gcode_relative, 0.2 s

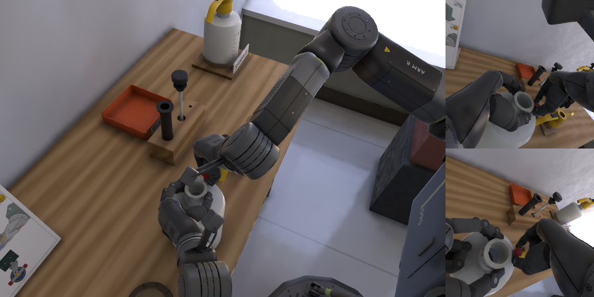R 491 32 190, 0 -1 -100, 85 -53 0, 7, tips 13 32 124, 16 61 125, 6 45 63, -11 43 56, -22 42 51. L 489 86 200, 6 -91 -42, -100 -7 0, 37, tips 15 -21 124, 24 -72 125, 6 -74 125, -10 -43 56, -22 -42 51. Base. Camera 299 421 821, 24 -58 -78, -89 -45 6

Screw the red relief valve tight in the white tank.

T1 G91 G1 X0.0 Y0.0 Z0.0 A0.0 B0.0 C0.0 S11.4
T1 M100 (thumb) -0.2 -5.8 0.7
T1 M100 (index) -0.2 5.4 0.6
T2 G91 G1 X0.0 Y0.0 Z0.0 A0.0 B0.0 C0.0 S22.7
